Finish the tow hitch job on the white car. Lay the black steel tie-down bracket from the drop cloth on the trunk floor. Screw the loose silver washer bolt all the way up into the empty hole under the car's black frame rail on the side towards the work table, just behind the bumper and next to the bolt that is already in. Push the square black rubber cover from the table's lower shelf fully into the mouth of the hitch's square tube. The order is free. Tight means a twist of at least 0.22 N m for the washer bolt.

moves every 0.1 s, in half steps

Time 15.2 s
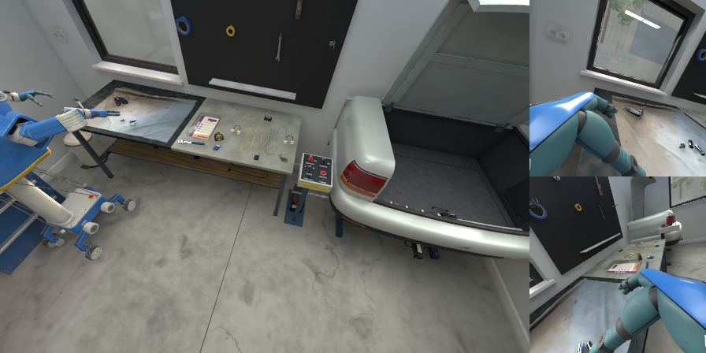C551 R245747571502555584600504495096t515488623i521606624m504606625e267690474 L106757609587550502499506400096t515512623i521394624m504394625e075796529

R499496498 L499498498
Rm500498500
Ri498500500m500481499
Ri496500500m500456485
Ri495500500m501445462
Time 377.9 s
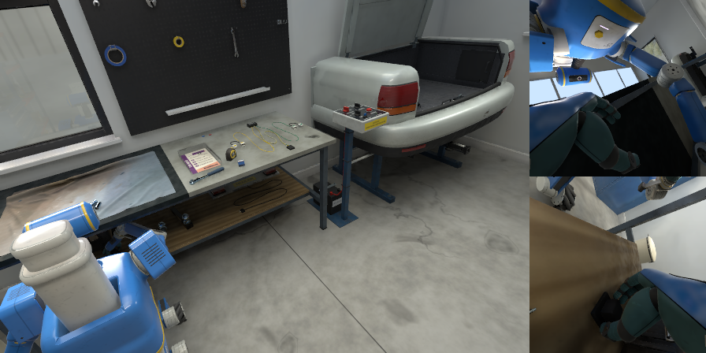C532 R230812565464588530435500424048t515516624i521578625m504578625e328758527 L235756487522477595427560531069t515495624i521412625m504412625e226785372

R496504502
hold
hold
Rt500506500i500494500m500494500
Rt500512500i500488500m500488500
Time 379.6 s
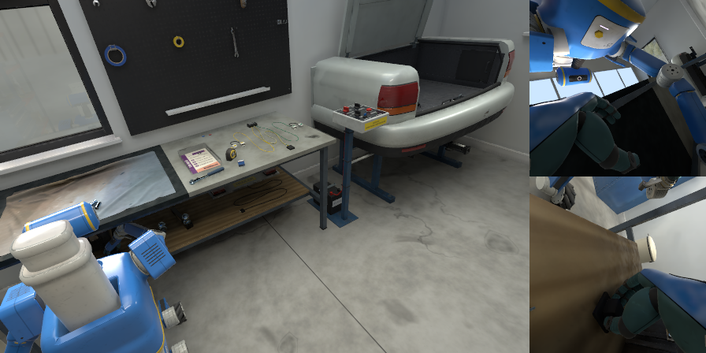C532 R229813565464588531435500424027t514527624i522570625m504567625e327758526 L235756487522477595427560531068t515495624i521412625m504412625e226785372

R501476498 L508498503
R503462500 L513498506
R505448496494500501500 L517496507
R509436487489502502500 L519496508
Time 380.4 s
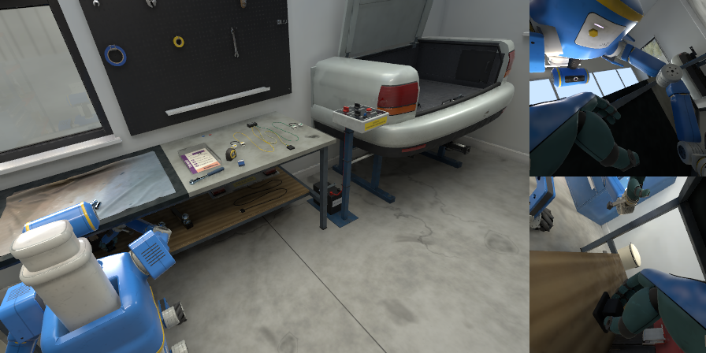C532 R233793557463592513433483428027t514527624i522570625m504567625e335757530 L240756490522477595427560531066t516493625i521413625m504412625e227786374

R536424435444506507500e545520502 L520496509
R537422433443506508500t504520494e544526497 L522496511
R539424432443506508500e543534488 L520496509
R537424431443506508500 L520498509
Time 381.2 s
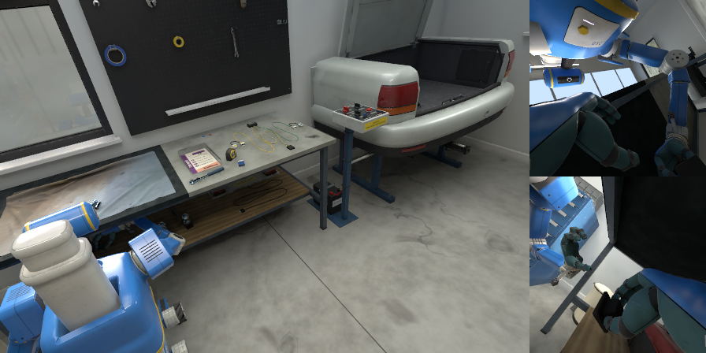C532 R246765530452574453432435465027t515527624i522570625m504567625e351770525 L247756495522478595426560531066t516493625i521413625m504412625e228788378

R535432434444506510500 L515490530
R531438439450504509500 L510492527
R526452452459502506500e528532471 L506494519
R519464467472502505500t505519494m500494497
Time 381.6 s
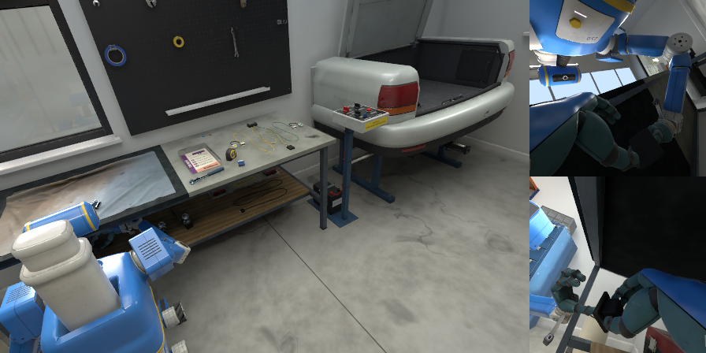C532 R252753518447553434435424491027t515527624i522570625m504567625e358778518 L249755500522478595426560531066t516493625i521413625m504412625e227789383

R511480481483502503500
R505488489 L501496498
hold
hold
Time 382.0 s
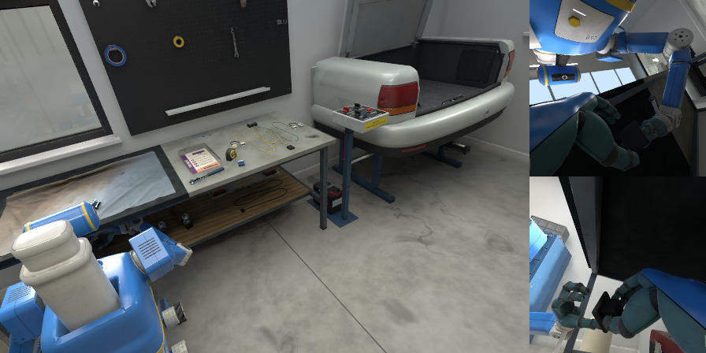C532 R253750515446547430436423497027t516526623i522570625m504567624e359780517 L249755501522478595426560531066t516493625i521413625m504412625e227790383

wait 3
R500498500
hold
Rt502519495
R501498498
hold
hold
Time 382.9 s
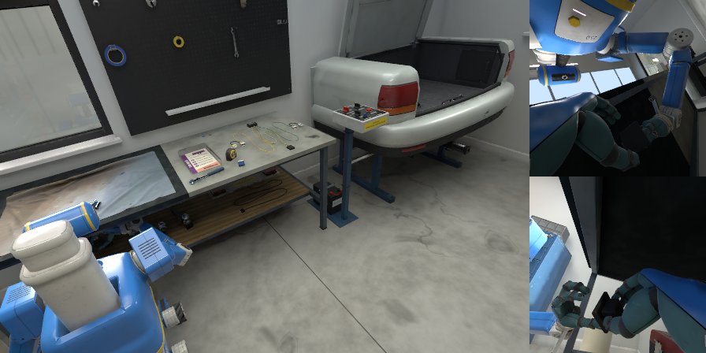C532 R253751515446548430436423497027t515526624i522569625m504567624e359780517 L249755501522478595426560531066t516493625i521413625m504412625e227790383

L504496505501498498500t500498500i500503500m500501500
L508496513503496500500t500485499i500511500m500506500
L511494523503494500500t500494500i500505500m500503500
L512494528503494500500t501481497i500512499m500508499
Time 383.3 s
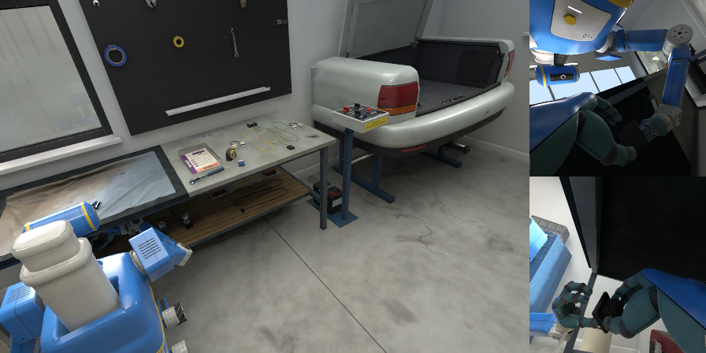C532 R253751515446548430436423497027t515526624i522569625m504567624e359780517 L250755503520477595426560530052t516485624i521420625m504416625e228791385

L511492530503496500500t499507500i500495500m500498500
L509492526
L505492521
L504494515t500505500
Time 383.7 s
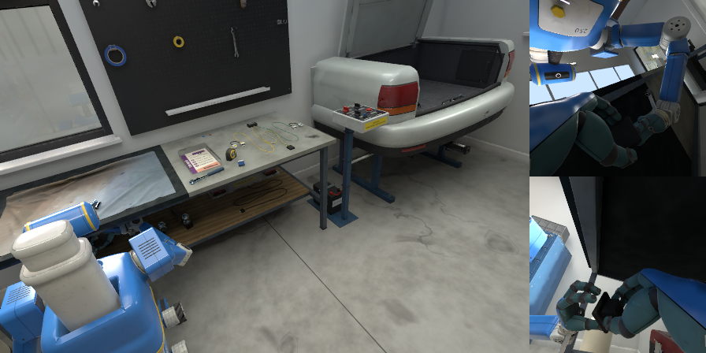C532 R253751515446548430436423497027t515526624i522569625m504567624e359780517 L251754508518475595426560530060t515490625i521416625m504415625e228792390

hold
hold
hold
Lt500488500i500512500m500512500
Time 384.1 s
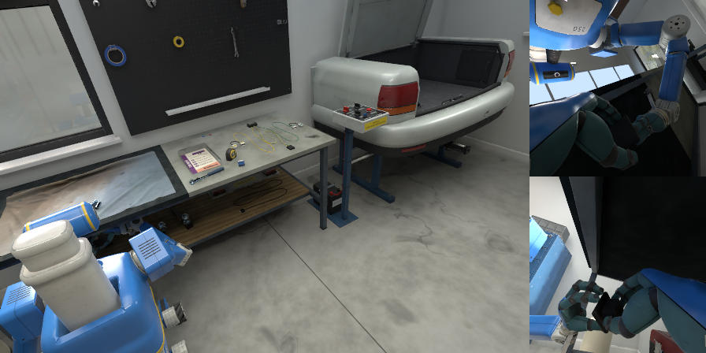C532 R253751515446548430436423497027t515526624i522569625m504567624e359780517 L252753509518476595426560529061t515491624i521416625m504415625e228792391

hold
Lt500489500i500511500m500511500
Lt501491499i500504499m500501499
Lt502474494i500513497m500505498
Lt504460487i499523494m500510496
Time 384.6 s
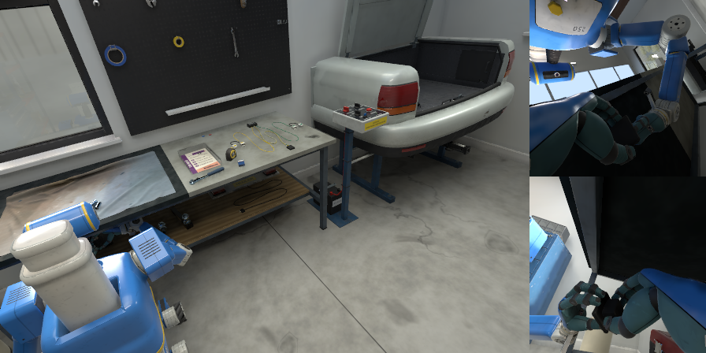C532 R253751515446548430436423497027t515526624i522569625m504567624e359780517 L252753509518476595426560529046t515483624i521422625m504421625e228792391

Lt504461487i499525493m500512496
Lt504460486i499529492m500517496
R500498500 Li500529492
Rt503522494i499486496m501492498
hold
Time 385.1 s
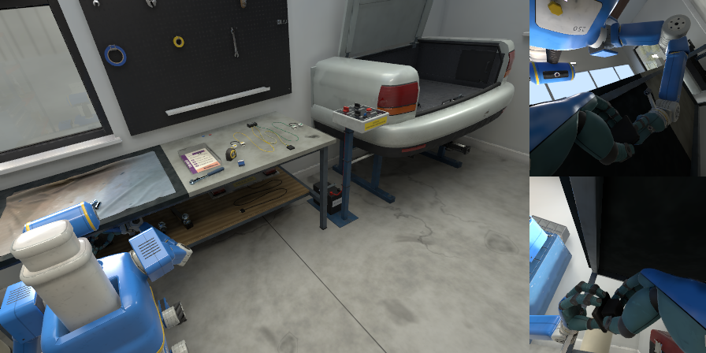C532 R253751515446548430436423497026t516525624i521566625m505567624e359780517 L252753509518476595426560529042t515481624i521425625m504424625e228792391

Rt503517496i499490498m500494499 Lt503463487i499525493m501514496
Rt501506499i500497499m499498499 Lt503465489i499523494m501513497
Rt500499500i500501500m499501500 Lt503467490i499522495m500512497
Rt500497500i500504500m500504500 Lt502468491
Rt500496500i500505500m500506500 Lt502469491i499521495m500511497
Rt500492500i500510500m500510500 Lt502470491
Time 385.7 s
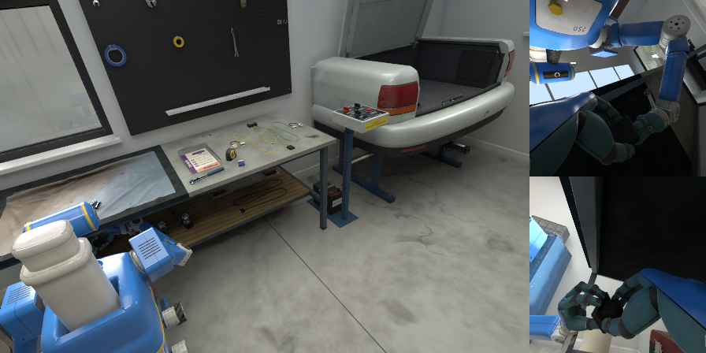C532 R253751515446548430436423497034t516522624i521569625m504571625e359780517 L252753509518476595426560529043t515482624i521424625m504424625e228792391

Rm500507500 Lt502471492i500520495
Lt502470492
Lt502468491i500522495m501512497
Rm500501501 Lt502467490
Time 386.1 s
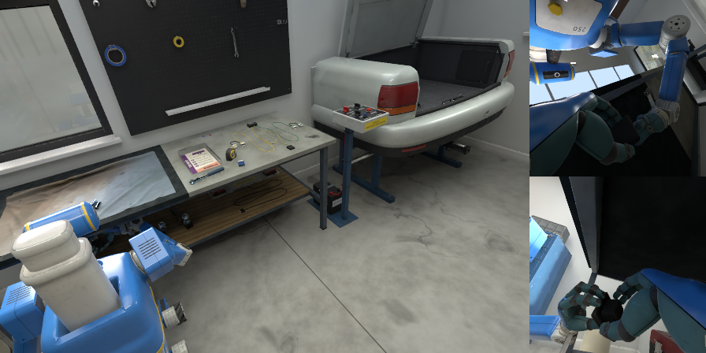C532 R253751515446548430436423497048t516515624i521578625m504577625e359780517 L252753509518476595426560529043t515482624i521424625m504424625e228792391

hold
hold
hold
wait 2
R504494505
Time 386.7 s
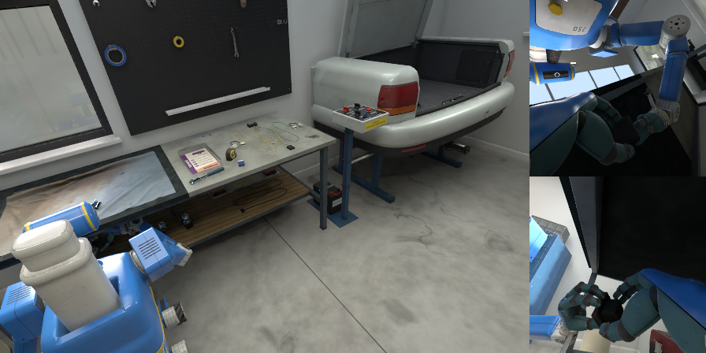C532 R253751515446548430436423497049t516515624i521578625m504578626e359780517 L252753509518476595426560529043t515482624i522425625m505423625e228792391

R505492511
R505494511 Le475486497
Le447470495
Lt504468491e429456494
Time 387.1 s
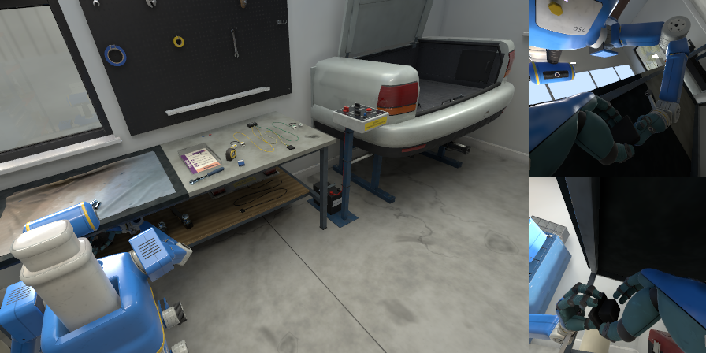C532 R254750517446548431436423497049t516515624i521578625m504578626e359779517 L252753509518476595426560530043t515482624i522425625m505423625e224790391

Le428450498
Le431448500
Le433446504
Le437446509
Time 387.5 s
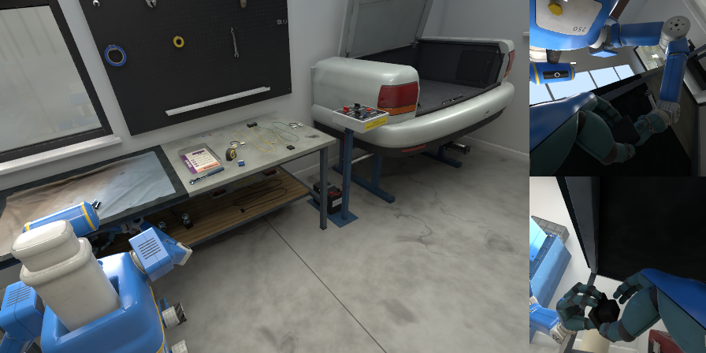C532 R254750517446548431436423497049t516515624i521578625m504578626e359779517 L252753509518475595426560530043t516482624i522425625m505424625e211780390

R500494503 Le445448512
R508488520
R515482540 L498500499500498497500
R522484552498504499500 L495510497500494490500
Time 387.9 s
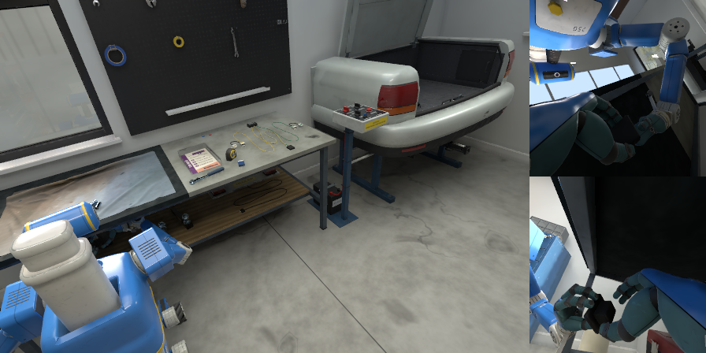C532 R255749520446548430436423497049t516515624i521578625m504578626e359778519 L252753509518476595426560529043t516482624i522425625m505424625e204774391

R524490549492510497500 L492522494499488480500
R530506534482520497500 L485538490499482467500
R534524517473532496500 L482548487496476458500
R539540501465542495500 L478554487495472452500
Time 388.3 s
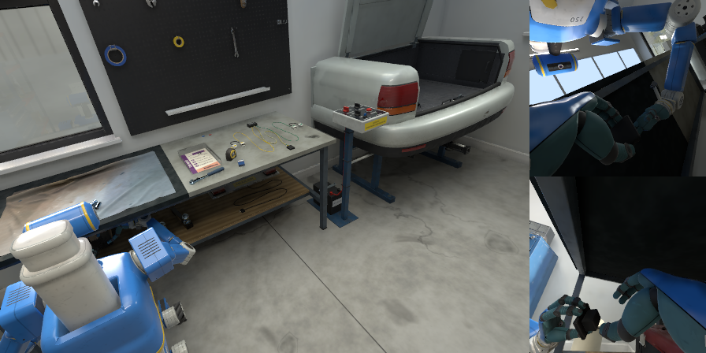C532 R260750528439542433435425512049t516515624i521578625m504578626e365780516 L248760507503475597436574521043t516482624i522425625m505424625e215783386

R540544492463546493500 L478554487496472450500
R541546487460548494500 L478554487496472450500
R541548487460548494500e595526415 L476556485496472450500
R539548486459548493500e595512421 L476554485496472450500
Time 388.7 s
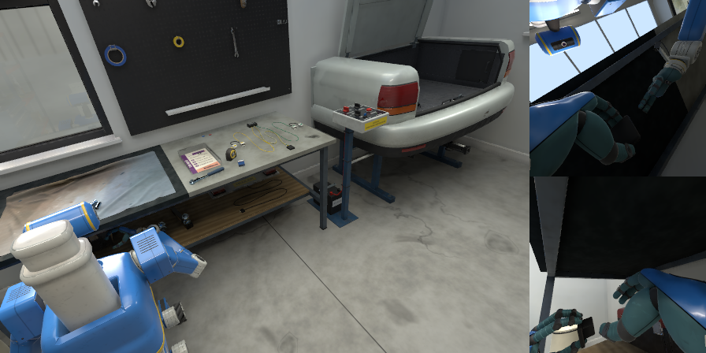C532 R266758527422530445441436550049t516515624i521578625m504578626e383788500 L243771505478481596460591509043t516482624i522425625m505424625e236793380

R538548488461548492500 L476554488496472453500
R535542488465544495500 L480546491497474456500
R531534488469538495500e561492448 L481540492497478463500
R528530485471536496500e512530400 L484532491498482469500
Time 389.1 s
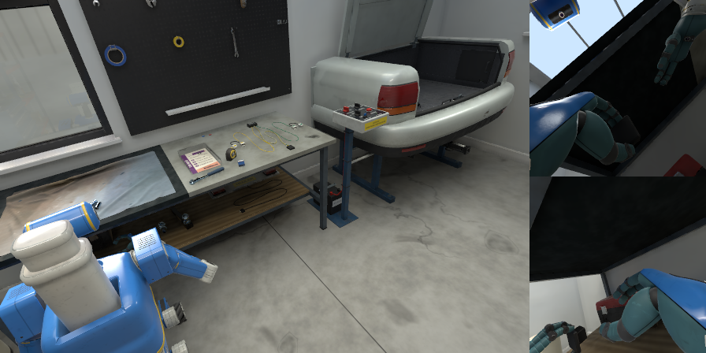C532 R273767525410523464457453577049t516515624i521578625m504578626e398786489 L238781503459492591487599502043t516482624i522425625m505424625e255797378

R530534485466540496500 L486526492499486474500
R534542487463546493500 L492518494498488482500
R536544491461548492500e406546286 L495508497498494489500
R533540492464544492500e421514328
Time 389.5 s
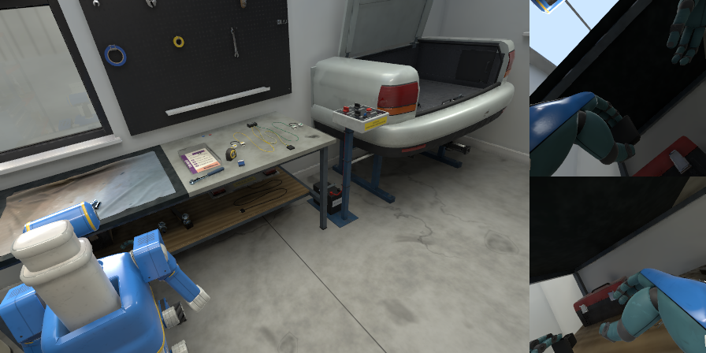C532 R278774523403520485480475595049t516515624i521578625m504578626e388797454 L236785502451500587500600500043t516482624i522425625m505424625e263798379

R526530491473534493500e449498385
R516518494483522496500e473494434
R507508497492512497500e488496472
R503502500e495498489
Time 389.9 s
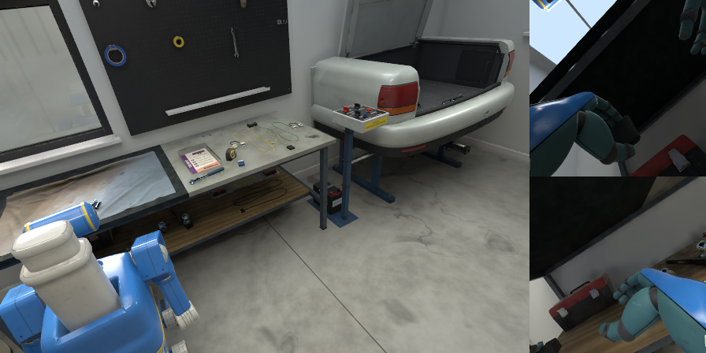C532 R282778523402521499496488599049t516515624i521578625m504578626e381797438 L236786502451500587501600500043t516482624i522425625m505424625e263798379

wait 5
L500496500
hold
hold
hold
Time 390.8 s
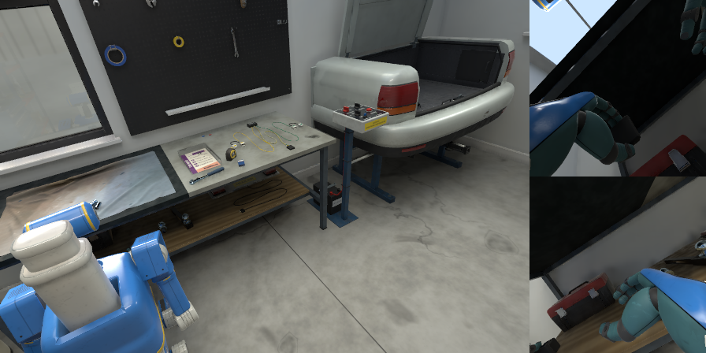C532 R282779523402522499497488599049t516515624i521578625m504578626e380796438 L236785502451500587500600500043t516482624i522425625m505424625e263797379

B499500500
B493497500
B483493500
B471488500
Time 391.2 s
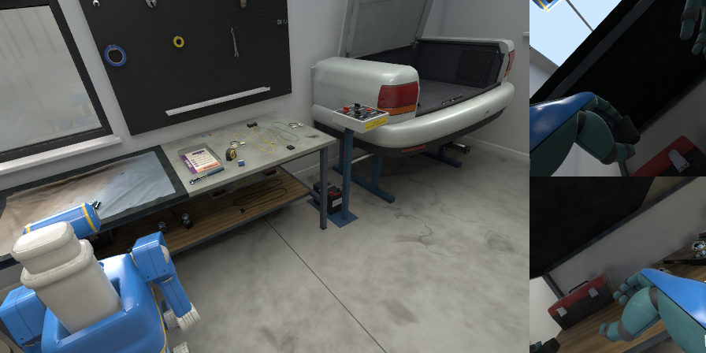C532 R286779520402522499497488599049t516515624i521578625m504578626e383796436 L239785499451500587501600500043t516482624i522425625m505424625e266798377

L503494500 B461484499
B452480499
B445477499
B441475499
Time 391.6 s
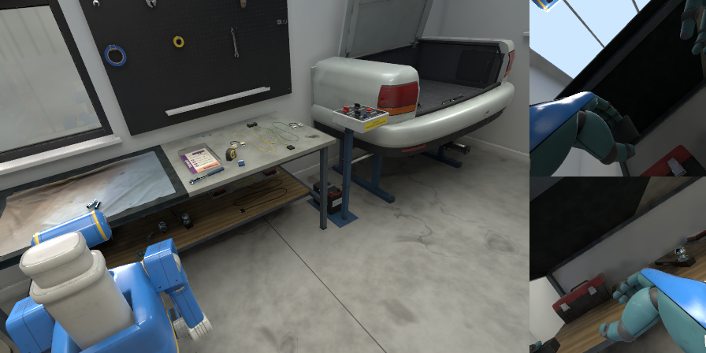C532 R303779507402522500497488599049t516515624i521578625m504578626e399796424 L257785486452500588501600500043t516482624i522425625m505424625e281798364

B437474499
B436473499
B437474499
B441475499
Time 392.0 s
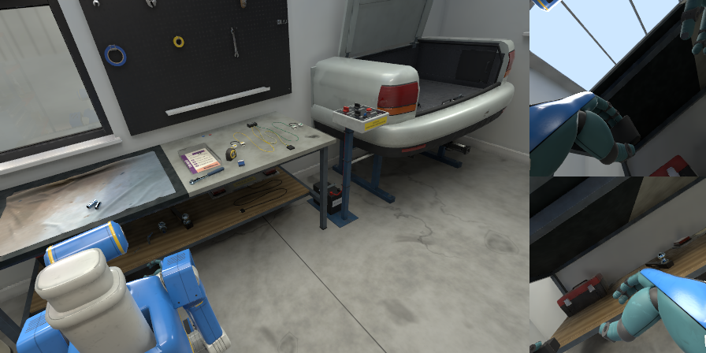C532 R326779489402522500497488599049t516515624i521578625m504578626e421796406 L280785468452500588500600500043t516482624i522425625m505424625e304798347

B447478499
B454481500
B462484500
B472488500
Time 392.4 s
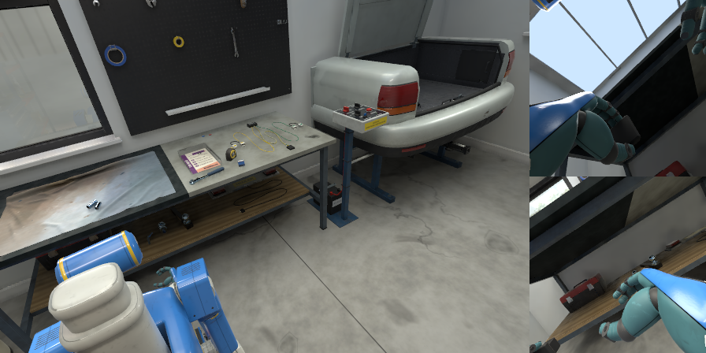C532 R342779477402522500498488599049t516515624i521578625m504578626e438796393 L295785456452500588500600500043t516482624i522425625m505424625e321798334

B483493499
hold
B499497500
B499493500
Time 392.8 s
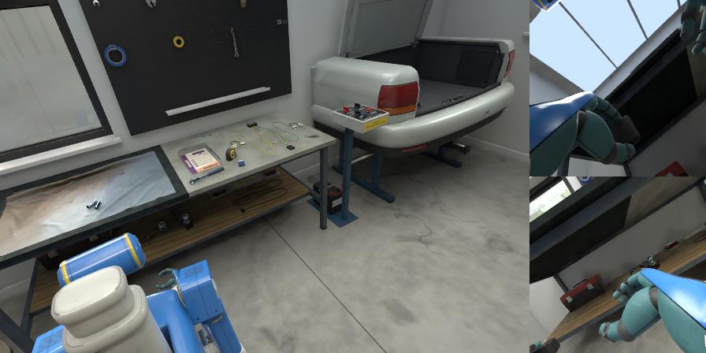C532 R345779475402522500498488599049t516515624i521578625m504578626e442796390 L298785455452500588501600500043t516482624i522425625m505424625e324798331

B497488500
B496483500
B495478501
B494473500
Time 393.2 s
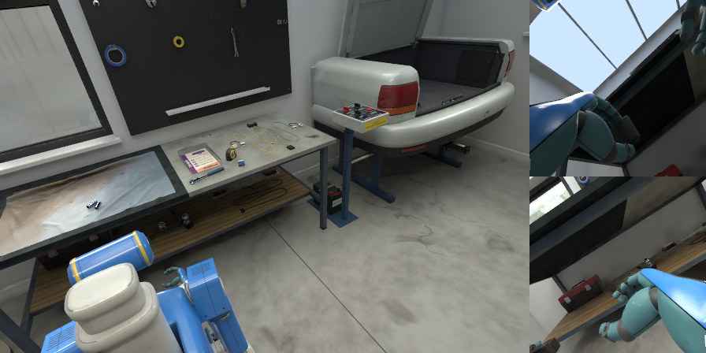C532 R352779477402522500497488599049t516515624i521578625m504578626e449796392 L305785457452500588501600500043t516482624i522425625m505424625e331798333

B492469500
B491465500
B490461501
B489457500
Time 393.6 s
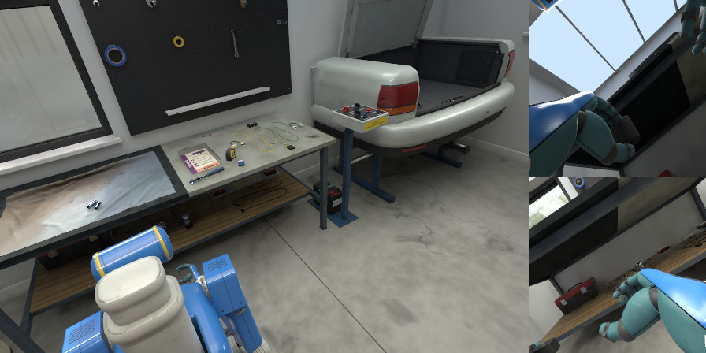C532 R367779481402522500497488599049t516515624i521578625m504578626e463796395 L320785461452500588501600500043t516482624i522425625m505424625e345798337

B488453500
B487450500
B487446500
B486442500
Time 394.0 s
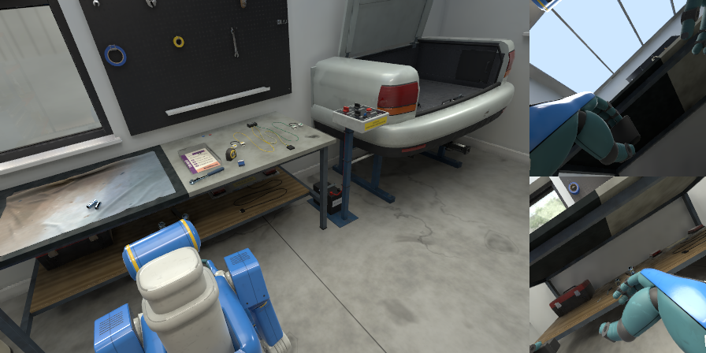C532 R388779487402522500497488599049t516515624i521578625m504578626e483796401 L342785466452500588501600500043t516482624i522425625m505424625e365798342

B485439501
B484437501
B483434500
B483432500
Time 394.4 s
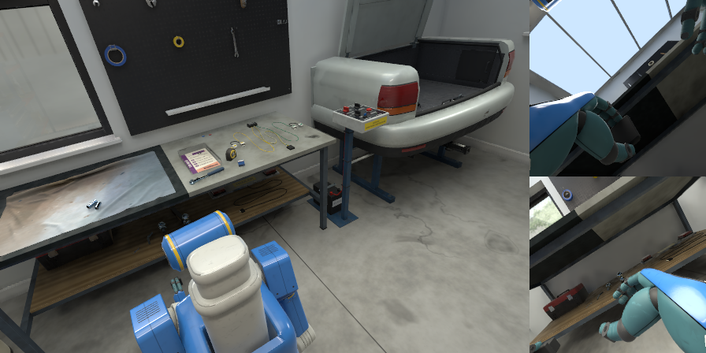C532 R415779494402522500497488599049t516515624i521578625m504578626e509796408 L368785473452500588501600500043t516482624i522425625m505424625e392798349

B482430500
B482429500
B481427500
B482426501
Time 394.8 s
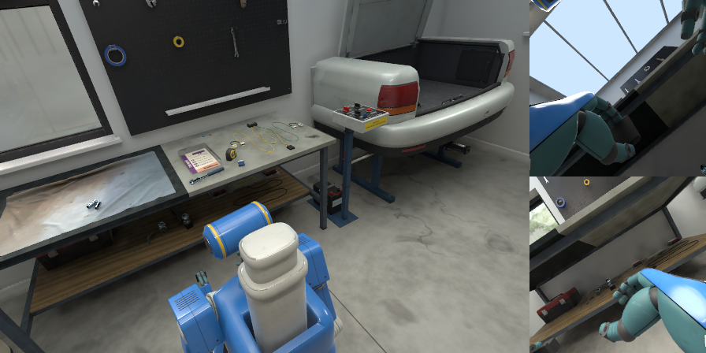C532 R445779502402522500497488599049t516515624i521578625m504578626e539796416 L398785481452500588501600500043t516482624i522425625m505424625e421798357

B481424501
B481423501
B481423500
Lt502468490m500512496 B481423500
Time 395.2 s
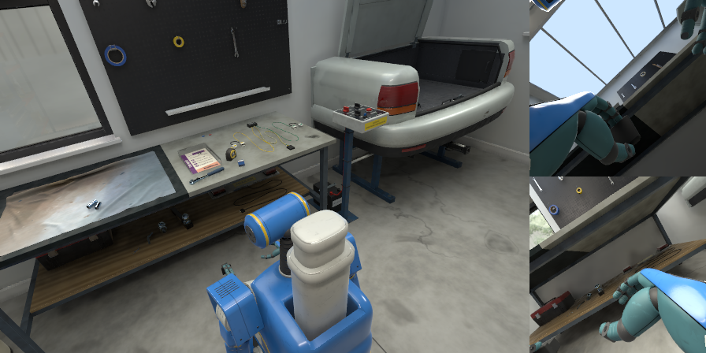C532 R476779511402522500497488599049t516515624i521578625m504578626e570796425 L429785490452500588501600500043t516482624i522425625m505424625e453798366

B480423500
B480424500
Lt502466489i499522494 B481426500
B482427501
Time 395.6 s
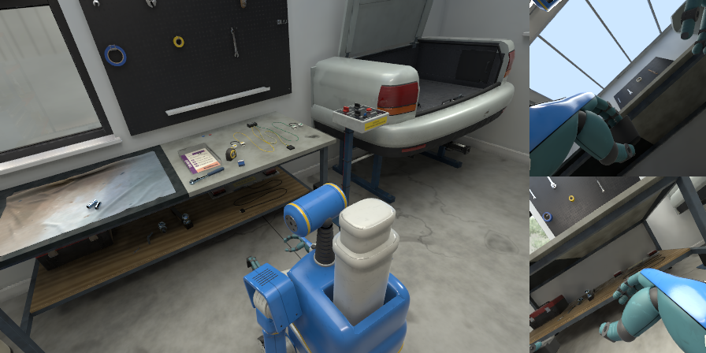C532 R507779519402522500497488599049t516515624i521578625m504578626e602796433 L461785498452500587501600500043t515482624i522425625m505424625e484798374

B482427501
Lt503465489i499523494m500513496 B482429500
B483431500
B483433500
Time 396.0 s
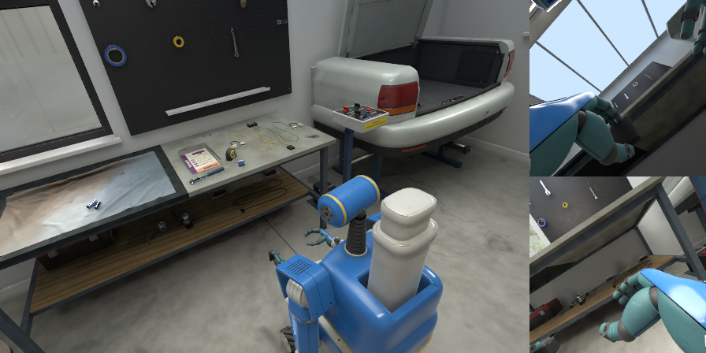C532 R536779527402522500497488599049t516515624i521578625m504578626e631796441 L490785506451500587501600500043t515482624i522425625m505424625e514798382

B484436501
B485440500
B486442500
B486445500
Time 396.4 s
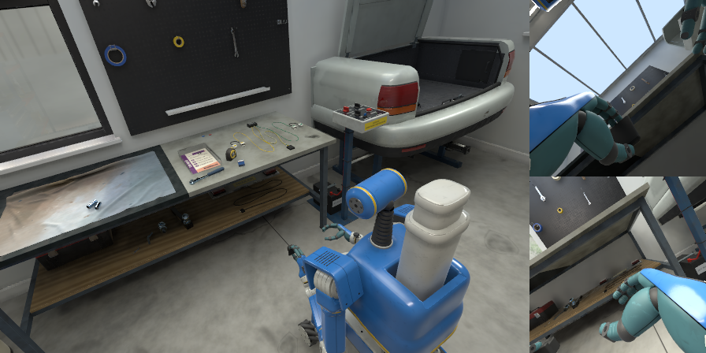C532 R561779534402522499497488599049t516515624i521578625m504578626e657796448 L515785513451500587500600500043t515482624i522425625m505424625e539798389

Lt503466490i499522495 B487448501
B488452500
B489456500
B490460500
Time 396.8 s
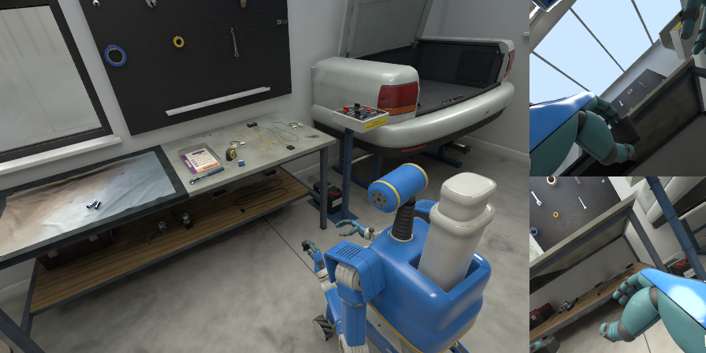C532 R581779539402522499497489599049t516515624i521578625m504578626e677796454 L534785518451500587500600500043t515482624i522425626m505424625e559798395

Lt503468491i499521495m500512497 B491464500
B492469500
B493473500
B494478501
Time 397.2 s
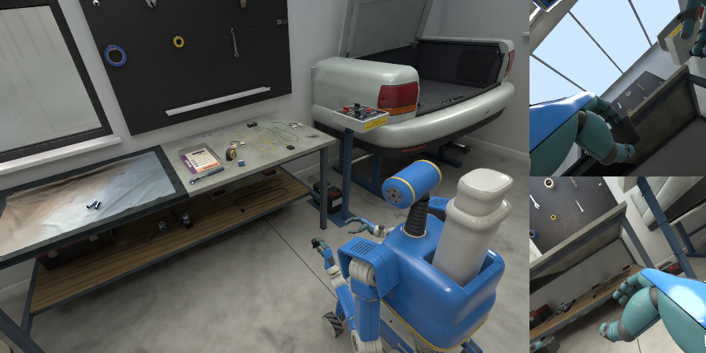C532 R593779543402522499497488599049t516515624i521578625m504578626e690796458 L547785522451500587500600500043t515482624i521425626m505424625e573798398

B496482500
B497487500
B498492500
B499496500
